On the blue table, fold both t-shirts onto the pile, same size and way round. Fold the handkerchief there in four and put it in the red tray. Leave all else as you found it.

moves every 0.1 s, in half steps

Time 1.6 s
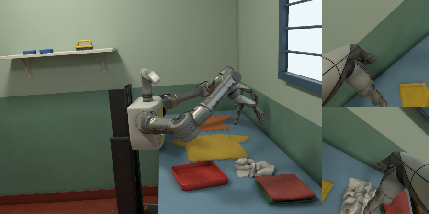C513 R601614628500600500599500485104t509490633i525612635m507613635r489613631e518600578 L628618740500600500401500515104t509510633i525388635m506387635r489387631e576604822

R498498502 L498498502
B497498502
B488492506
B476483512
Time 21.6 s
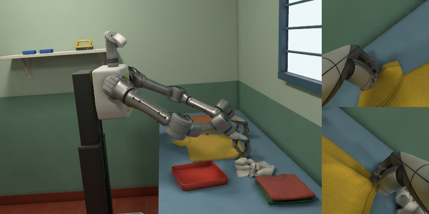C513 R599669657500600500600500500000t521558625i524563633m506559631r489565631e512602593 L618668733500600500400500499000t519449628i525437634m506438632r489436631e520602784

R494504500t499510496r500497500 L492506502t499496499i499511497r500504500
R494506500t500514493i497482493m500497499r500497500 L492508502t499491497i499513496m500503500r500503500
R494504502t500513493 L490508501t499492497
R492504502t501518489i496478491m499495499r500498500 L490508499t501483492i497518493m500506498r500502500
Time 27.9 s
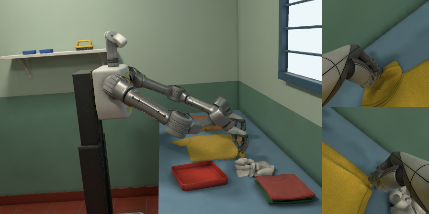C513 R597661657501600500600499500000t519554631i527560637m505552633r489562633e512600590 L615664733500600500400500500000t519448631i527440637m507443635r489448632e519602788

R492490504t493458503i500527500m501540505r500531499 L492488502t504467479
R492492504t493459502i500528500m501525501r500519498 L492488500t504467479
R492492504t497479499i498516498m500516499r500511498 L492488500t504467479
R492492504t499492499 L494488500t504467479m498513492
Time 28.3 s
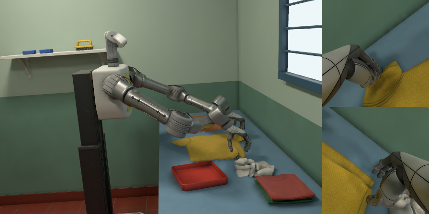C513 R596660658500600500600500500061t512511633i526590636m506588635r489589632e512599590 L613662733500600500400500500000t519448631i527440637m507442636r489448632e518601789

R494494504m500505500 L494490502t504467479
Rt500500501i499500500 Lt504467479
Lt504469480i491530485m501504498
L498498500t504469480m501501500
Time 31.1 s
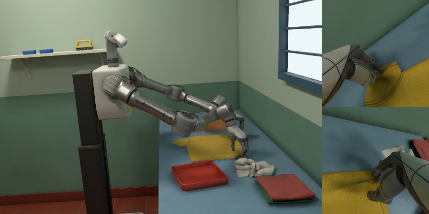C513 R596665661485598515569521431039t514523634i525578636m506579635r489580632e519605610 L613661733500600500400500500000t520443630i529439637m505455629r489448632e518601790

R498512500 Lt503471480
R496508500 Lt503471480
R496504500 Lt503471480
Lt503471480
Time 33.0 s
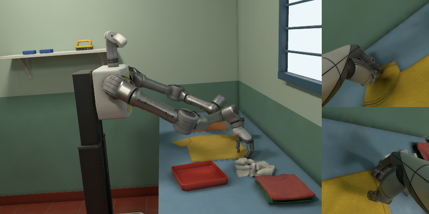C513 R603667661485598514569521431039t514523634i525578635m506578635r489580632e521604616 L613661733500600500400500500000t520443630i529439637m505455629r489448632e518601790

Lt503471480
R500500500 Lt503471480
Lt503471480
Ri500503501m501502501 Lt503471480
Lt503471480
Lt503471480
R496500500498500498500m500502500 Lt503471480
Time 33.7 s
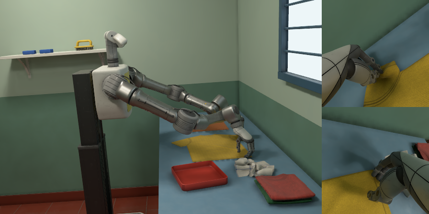C513 R603667661485598514569520431039t514523634i525578635m507578636r489580632e521604616 L613661733500600500400500500000t520443630i529439637m505455629r489448632e518601790

R496502500494500494500i500503500 Lt503471480
R496504502491500489500 Lt503471480
R494504502487500487500 Lt503471480
R494504504485500487500 Lt503471480
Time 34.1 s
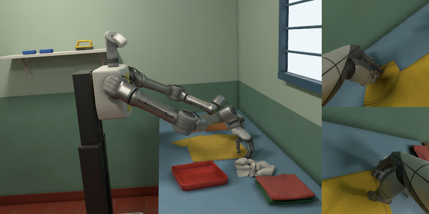C513 R603667661492599508570511430040t514523634i525579635m507579635r489580632e521605616 L613661733500600500400500500000t520443630i529439637m505455629r489448632e518601790

R494506504487500487500e501504512 Lt503471480
R494506502487500487500 Lt503471480
R496504500491500489500 Lt503471480
R496504500492500492500i500501501 Lt503471480
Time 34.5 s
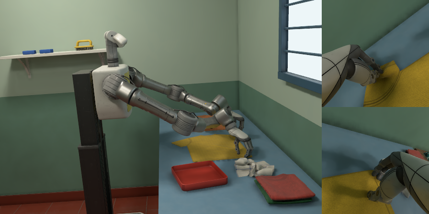C513 R603668661501600499571498430041t514523634i525580635m507579635r489580632e520606617 L613661733500600500400500500000t520443630i529439637m505455629r489448632e518601790

R496504500 Lt503471480
R496504500498500498500i500499500 Lt503471480
Ri500498499m500499500 Lt503471480
Lt503471480
Lt503471480
Lt503471480
Lt503471480
R498506498t500500501 Lt503471480
Lt503471480
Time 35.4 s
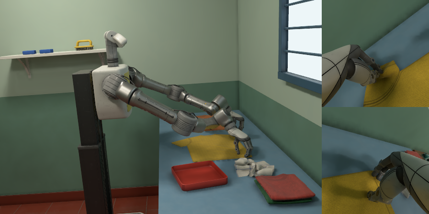C513 R603668661503600497571496430040t514522634i525579635m507579635r489580632e520607618 L613661733500600500400500500000t520443630i529439637m505455629r489448632e518601790

Lt503471480
Lt503471480
R496506500t500503500i500497500m500498500r500497500 Lt503471480
R494506502t501509498m500497499r500494500 Lt503471480
Rt502522494i499490498m500494498 Lt503471480
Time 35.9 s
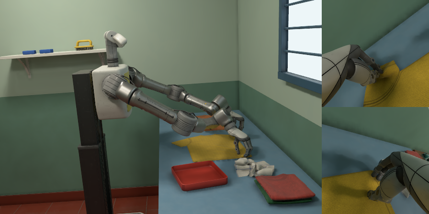C513 R603668662503600497571496430034t515526634i525576635m507577635r489576632e520607618 L613661733500600500400500500000t520443630i529439637m505455629r489448632e518601790

R494506502t504535488i498483495m499490497r500496500 Lt503471480
R494506502t504539483i498478493m499488496r500497500 Lt503471480
Rt502527487i499483494m500489497r500496500 Lt503471480
R494500504t501519491i499485495m500492498r500495500 Lt503471480
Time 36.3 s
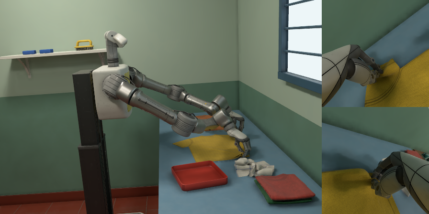C513 R602669662503600497571495430000t520553626i524565632m506564631r489571632e520607618 L613661733500600500400500500000t520443630i529439637m505455629r489448632e518601790

R494502504t500516492r500495500 Lt503471480
R496504504t501518491i498482494m500494499r500495500 Lt503471480
R496506504t500516492i498482494r500496500 Lt503471480
R494506504t501519490i498480493m500493499r500496500 Lt503471480
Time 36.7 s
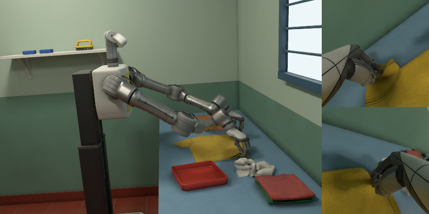C513 R602669662504600496571495429000t520554627i525566634m506563632r489565632e520608618 L613661733500600500400500500000t520443630i529439637m505455629r489448632e518601790

R494508504t501519490m500493498 Lt503471480
R494508504t502522488i497478492m500491498r500497500 Lt503471480
R494506506t502522487i496477491m500491497 Lt503471480
R494506506t502523486m499490496r500497500 Lt503471480
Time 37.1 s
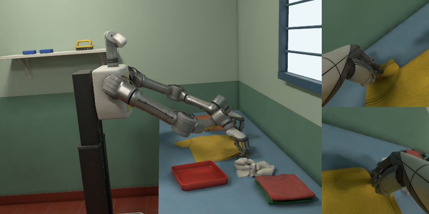C513 R601669663504600496571494430000t520554628i526565634m507562634r489562632e520608618 L613661733500600500400500500000t520443630i529439637m505455629r489448632e518601790

R494508506t502524486i495476490m499490496 Lt503471480
R494506504t502524486 Lt503471480
Rt502524485m500490496r500499500 Lt503471480
Rt502525485i497474489r500499500 Lt503471480
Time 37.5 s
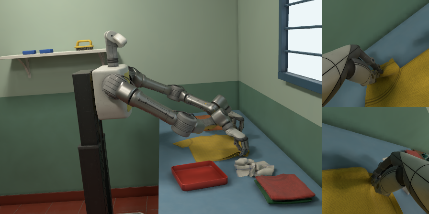C513 R601668664504600497571495430000t520555628i523566635m506560634r489560632e520608618 L613661733500600500400500500000t520443630i529439637m505455629r489448632e518601790

R494508498t502525485 Lt503471480
Rt502525485r500499500 Lt503471480
Rt503526484m500489495r500498500 Lt503471480
Rt503526484i492478490 Lt503471480
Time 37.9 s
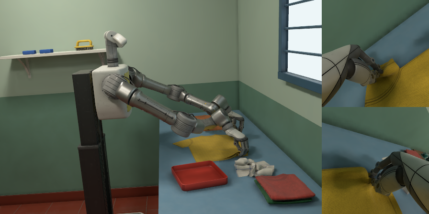C513 R601669663504600497571495430000t520555628i530561634m506560634r489559632e519608618 L613661733500600500400500500000t520443630i529439637m505455629r489448632e518601790

Rt503526484 Lt503471480
Rt503526484 Lt503471480
Rt503526484i496475489 Lt503471480
R496508496t503526484m500488495r500499500 Lt503471480
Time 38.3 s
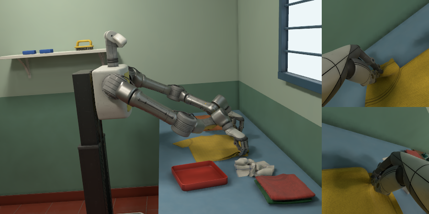C513 R601668664504600497571495430000t520555629i525564636m506560634r489558632e520608618 L613661733500600500400500500000t520443630i529439637m505455629r489448632e518601790

Rt503526484i497474488 Lt503471480
Rt503526483 Lt503471480
Rt503527483 Lt503471480
Rt503527483 Lt503471480
Rt503527483 Lt503471480
Rt503527483 Lt503471480
Rt503527483i496473488 Lt503471480
Rt503527483 Lt503471480
Rt503527483 Lt503471480
Rt503527483m499487494r500499500 Lt503471480
Rt503527483 Lt503471480
Rt503527483 Lt503471480
Rt503528483 Lt503471480
Rt503528483i495473487 Lt503471480
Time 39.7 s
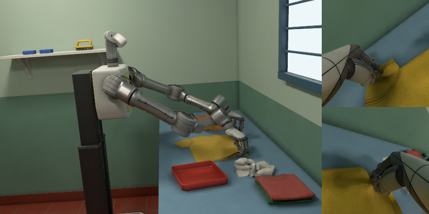C513 R601668664504600497571495430000t520555629i525564636m506560635r489556632e520608618 L613661733500600500400500500000t520443630i529439637m505455629r489448632e518601790

Rt503528483 Lt503471480
Rt503528483 Lt503471480
Rt503528482 Lt503471480
Rt503528482r500499500 Lt503471480
Rt503528482 Lt503471480
Rt503528482 Lt503471480
Rt503528482 Lt503471480
Rt503528482 Lt503471480
Rt503528482 Lt503471480
Rt503528482 Lt503471480
Rt503528482 Lt503471480
Rt503528482 Lt503471480
Rt503528482 Lt503471480
Rt503528482 Lt503471480
Rt503528482 Lt503471480
Rt503528482 Lt503471480
Rt503528482 Lt503471480
Rt503528482 Lt503471480
Rt503528482 Lt503471480
Rt503528482 Lt503471480
Rt503528482 Lt503471480
Rt503528482 Lt503471480
Rt503528482 Lt503471480
Rt503528482 Lt503471480
Rt503528482 Lt503471480
Rt503528482 Lt503471480
Rt503528482 Lt503471480
Rt503528482 Lt503471480
Rt503528482 Lt503471480
Rt503528482 Lt503471480
Rt503528482 Lt503471480
Rt503528482 Lt503471480
Rt503528482 Lt503471480
Rt503528482 Lt503471480
Rt503528482 Lt503471480
Rt503528482 Lt503471480
Rt503528482 Lt503471480
Rt503528482 Lt503471480
Rt503528482 Lt503471480
Rt503528482 Lt503471480
Rt503528482 Lt503471480
Rt503528482 Lt503471480
Rt503528482 Lt503471480
Rt503528482 Lt503471480
Rt503528482 Lt503471480
Rt503528482 Lt503471480
Rt503528482 Lt503471480
Rt503528482 Lt503471480
Rt503528482 Lt503471480
Rt503528482 Lt503471480
Rt503528482 Lt503471480
Rt503528482 Lt503471480
Rt503528482 Lt503471480
Rt503528482 Lt503471480
Rt503528482 Lt503471480
Rt503528482 Lt503471480
Rt503528482 Lt503471480
Rt503528482 Lt503471480
Rt503528482 Lt503471480
Rt503528482 Lt503471480
Rt503528482 Lt503471480
Rt503528482 Lt503471480
Rt503528482 Lt503471480
Rt503528482 Lt503471480
Rt503528482 Lt503471480
Rt503528482 Lt503471480
Rt503528482 Lt503471480
Rt503528482 Lt503471480
Rt503528482 Lt503471480
Rt503528482 Lt503471480
Rt503528482 Lt503471480
Rt503528482 Lt503471480
Rt503528482 L498498500t503471480
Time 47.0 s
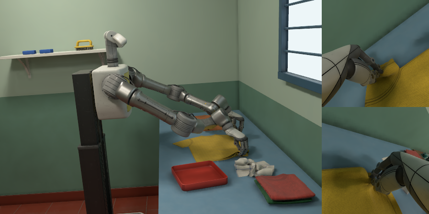C513 R601668664504600497571495430000t520555629i527563636m506560635r489555632e520608618 L613661733500600500400500500000t520443630i529439637m505455629r489448632e518601790

R498506498500500500500t503528482 L492492500500500498500t503471480
R496502498500500498500t503528482 L486486501500498496500t503471480
R496496498500500494500t503528482 L478480503500498492500t503471480
R494490496500500492500t503528482 L472474504501498490500t503471480
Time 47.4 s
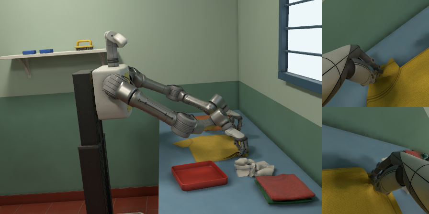C513 R601668663507600497571492430000t520555629i528564636m506560635r489555632e519608617 L610658733504600500400504499000t520443630i529439637m505455629r489448632e517601793

R492484496501500488500t503528482 L466470502501500488500t503471480
R492480496499498486500t503528482 L462468502501498488500t503471480
R492482496499498486500t503528482 L460474502499498488500t503471480e482504527
R492484496499498486500t503528482 L464476500499498486500t503471480
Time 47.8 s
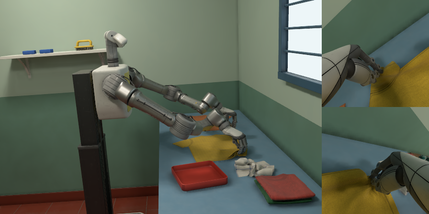C513 R600664663517598496570485431000t520555629i528563636m506560635r489555632e517609613 L603652734514599500401514498000t520443630i529439637m505455629r489448632e512602800

R490484495499498484500t503528482m500487493 L464480498499500486500t503471480
R488484495499498482500t503528482 L466480496499500486500t503471480
R484484495499498482500t503528482 L464482494501498486500t503471480
R482486495499498482500t503528482 L466484494501498484500t503471480
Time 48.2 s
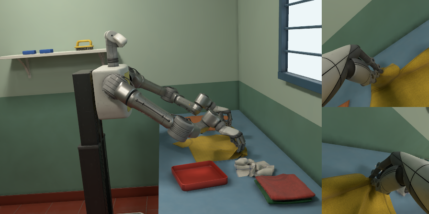C513 R598661662529596496569476432000t520555629i528563636m507560635r489555632e515611609 L596648733525597500403525497000t520443630i529439637m505455629r489448632e508605805

R482490495499498482500t503528482 L466488494499500484500t503471480
R482494497499498482500t503528482e491506483 L466492494499500486500t503471480
R482496497499498482500t503528482 L464498494499498486500t503471480e482520507
R482498497499498482500t503528482 L462502496499498484500t503471480
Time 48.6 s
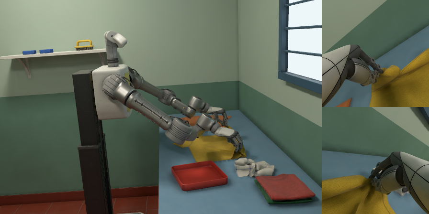C513 R595660661542591496566467433000t520555629i528563636m507560635r489555632e512612605 L590647732536593500407536496000t520443630i529439637m505455629r489448632e503610807

R480502497499498482500t503528482 L462506496501498484500t503471480
R480502497499498482500t503528482 L460514496501500484500t503471480
R480502497499498482500t503528482 L460516494499500484500t503471480
R480504499497498482500t503528482 L462520496499498486500t503471480
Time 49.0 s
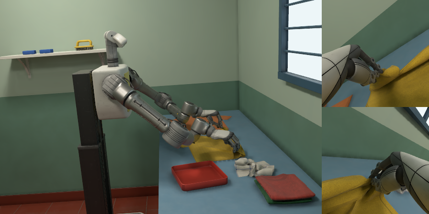C513 R591660660553584496562458434000t520555629i528563636m507560635r489555632e509615602 L582649730546589500411546495000t520443630i529439637m505455629r489448632e496616808

R480506497497498482500t503528482 L464522498499498486500t503471480e474526500
R482506497499498482500t503528482 L464522498499500484500t503471480
R482506499499498482500t503528482 L466522498499500484500t503471480
R482508499497498482500t503528482 L466526496499498486500t503471480
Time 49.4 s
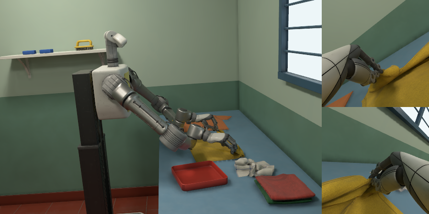C513 R588661660564577496557449436000t520555629i528563636m507560635r489555632e505618601 L575654730556583500417556494000t520443630i529439638m505455629r489448632e490622809

R484512499497496480500t503528482 L468528496499498486500t503471480
R484514497497496482500t503528482e492510502 L470528496499500484500t503471480
R484514499499498484500t503528482 L474528498499500486500t503471480
R488510499499500486500t503528482 L478526499499500490500t503471480
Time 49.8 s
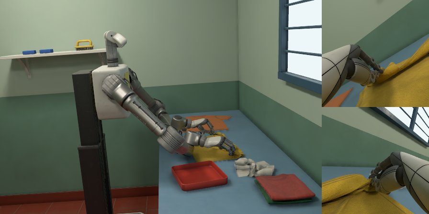C513 R586664660573568496551441438000t520555629i528563636m507560635r489555632e503621601 L570660729564577500423564493000t520443630i529439638m505455629r489448632e483628808

R490508499499498490500t503528482 L484520499500500492500t503471480e492510496
R494504500500498494500t503528482 L490512499500500494500t503471480
R496502500500500496500t503528482 L496504500t503471480
Rt503528482 Lt503471480
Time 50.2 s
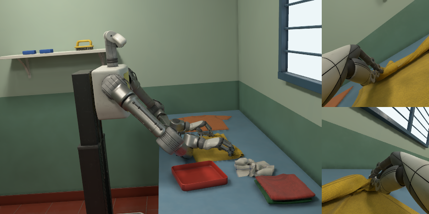C513 R585664660577564497549438438000t520555629i528563636m507560635r489555632e502622601 L568662729567574500426567493000t520443630i529438638m505455629r489448632e481630807

Rt503528482 Lt503471480
Rt503528482 Lt503471480
Rt503528482 L500500500t503471480
Rt503528482 Lt503471480
Rt503528482 L504502500t503471480
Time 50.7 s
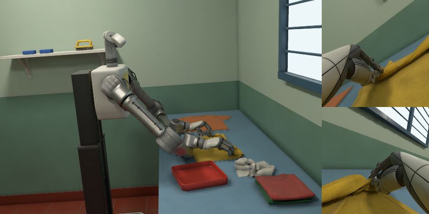C513 R585664660577564497548438438000t520555629i528563636m507560635r489555632e502622602 L568662729567575500426566493000t520443630i529438638m505455629r489448632e481630807

Rt503528482 Lt503471480
Rt503528482 Lt503471480
Rt503528482 Lt503471480
Rt503528482 Lt503471480
Rt503528482 Lt503471480
R498506500500500504500t502522487i493478490m499490495r500503500 Lt502477486i491527488m500497501r499497500
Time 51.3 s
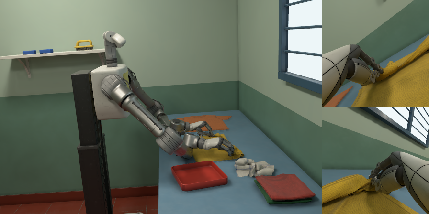C513 R585664660577564497549438438000t520555629i528563636m507560635r489555632e502622602 L569662729567575500426566493000t520443630i529438638m505455629r489448632e481630807

R498506500500500506500t498499499i496495497m500504499r500513501 L502498502500498502500t498502499i495506497m501483505r499489501
R498500502500500508500t495473505i498512500m500516500r500518500 L500496502500498506500t494528504i496487498m501471506r500476501
R498492502500498508500t494465505i501515499m500519500r500522500 L496494500500500508500t494536504i498481499m500469505r500474500
R496490500499500512500t493461504i500517499m500521500r500514499 L494490500499500510500t493540504i498478498m501480502
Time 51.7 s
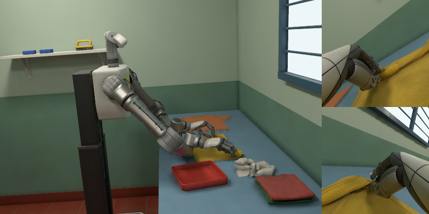C513 R585665660573568497552441438020t516536633i525573635m506573635r489572632e502622601 L569663729564577500423563493017t516463633i526429636m506429635r488428633e482630807

R494492500499500514500t497482501i500509500m500510500r500509499 L494490500501500510500t497519501i499488499m501489500r500490499
R496492500499500516500m500503500 L496492500501500512500t499505500i499497499m501496500
R498494500501500516500r500502500e510484495 L496494500499500514500
R498494500499498516500i500499500 L496494500499500514500i500502500
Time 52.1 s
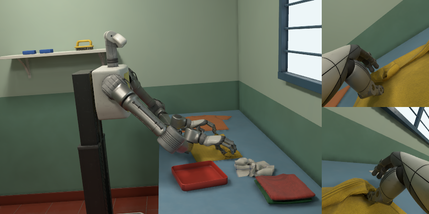C513 R584664660565576497558447438046t514520634i525582635m506582635r489581631e503620599 L568661729556583500418556493046t513481634i525418635m507419635r488418632e483628808

R496494500499498516500 L494494502501500512500t500499500
R496492500499498516500 L492494500501500512500
R496492500499496514500 L492494500501500512500
R494492500497496514500t500501500 L492494500501500512500e514486503
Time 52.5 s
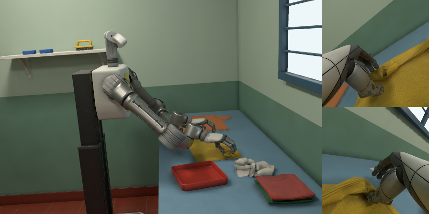C513 R584663660556583497565454440047t513519634i525581635m506581635r489582631e505617598 L567660729548587500413548493045t514480634i525419635m507419635r488418632e484627808

R494492500497496516500 L492494500501500514500
R494492500499496516500t500502500 L492492500499502514500
R494492500499496516500 L492494500499502514500
R492490500497496516500 L490492499501500512500
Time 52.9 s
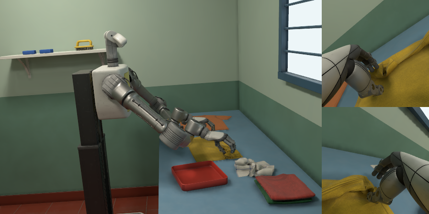C513 R582662660546589497572461443045t514520634i525581635m506581635r489582631e506614596 L565660729539592500408539494045t514480634i525419635m507419635r488418632e486624809

R492490500497496514500 L490492499501500512500
R492488500499494514500 L490490499501502512500
R492488500499494514500 L490488501501502512500
R492486500499492514500e511476489 L490486501501502512500
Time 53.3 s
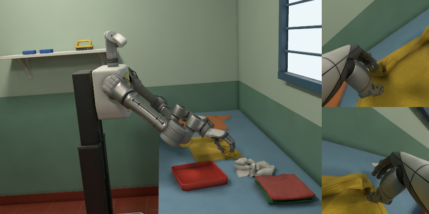C513 R581660660537593497578468447045t514520634i525581635m506581635r489582631e507612594 L563658729531595500405531495045t514480634i525419635m507419635r488418632e488622810

R494484498499492514500 L492486502499502510500
R492482496499492514500 L492482502499502510500
R492480498499492514500 L490482503501500512500
R492478496499492514500 L488480503501502512500
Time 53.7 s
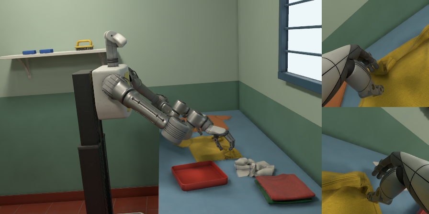C513 R579657659527596499584476452045t514520634i525581635m506581635r489582631e508607591 L561655730523597500403523496045t514480634i525419635m507419635r488418632e490620811

R490480495499494514500 L490478503501502512500
R490478495501494514500 L490476503501502510500e518478507
R492474496501492514500 L490474505501500510500
R492474494499492514500 L488474505499502512500
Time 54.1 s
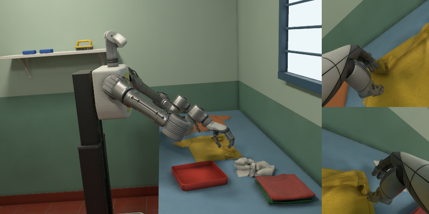C513 R577652658517599500589485456045t514520634i525581635m506581635r489582631e509602588 L559651731515599500401515497045t514480634i525419635m507419635r488418632e493616812

R490472495499492514500 L490472505499502512500
R488472495499492514500 L490470505501502512500
R488470493499492514500e509466488 L490470507501502510500
R490472493499492512500 L490470505499502510500
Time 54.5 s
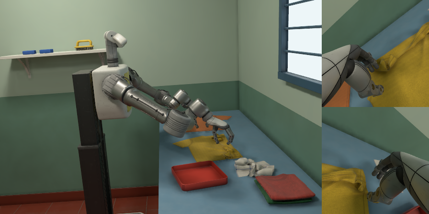C513 R575647657507600500592494462045t514520634i525581635m506581635r489582631e510596586 L556645732507600500400507499045t514480634i525419635m507419635r488418632e495611814

R492474494499494512500 L490474505501500510500
R492478498499494510500 L490478503502500508500
R494484498500496506500 L494484504
R496490498500498504500 L496488502500502502500
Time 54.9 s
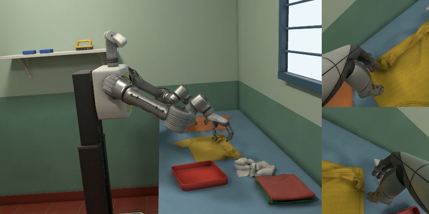C513 R573643656500600500594500466045t514520634i525581635m506581635r489582631e511592584 L554641733501600500400501499045t514480634i525419635m507419635r488418632e497609814

L498494500500500502500
L498498500
L498500500500500500500
R498498500 Lr500501500
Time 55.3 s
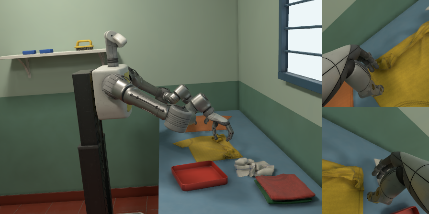C513 R573642656499600499594501466045t514520634i525581635m506581635r489582631e511592584 L554640733500600500400500499045t514480634i525419635m507419635r488418632e498608814

R498498500500498500500t501503500i500496500m500497500r500497500 L500498502500502500500t501497500i500503500m500503500r500504500
R500498502500492500500t500505499i500498500m500499500 L504498502500506500500t500495500i500502500m500502500
R504498502500486498500t501517497i499492499m500496500 L510498505500512500500t501483497i499509499m500505499
R506498504500480498500t500501500i500499500m500498500 L514498507500516498500t500499500i500501500m500501500
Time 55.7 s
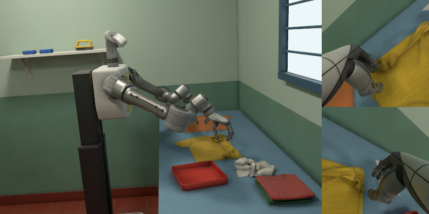C513 R574642657500600499596500473031t515530633i524576635m506579635r489579631e511591583 L556640734500600500400500505031t515471633i525424635m507423635r488422632e497607816

R508500504500476498500t500506499i500495499m500498500 L518500507498520498500t500494499i500504500m500503500
R510498505502472498500t499493501i501502500 L519500509498522498500t499507502i500497501m500499501
R510498505502470498500 L521500509498524500500t499504501e497472524
R510498507502468498500i500503501 L521500511500526498500m500499500
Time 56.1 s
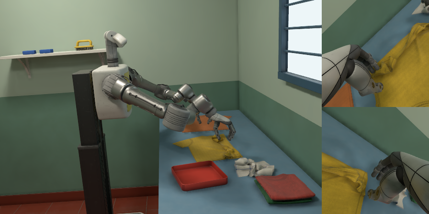C513 R576642658501600500600499494035t514525634i525577635m506578635r489579631e509589580 L561640735501600499402501522036t514475634i525423636m507422636r488422632e496602820

R512500507500468498500 L521500509498526498500
R512500507500468498500e499482490 L521500509498524498500
R510500507502468498500 L521500509498524498500
R510500505502470498500 L521502509498526498500
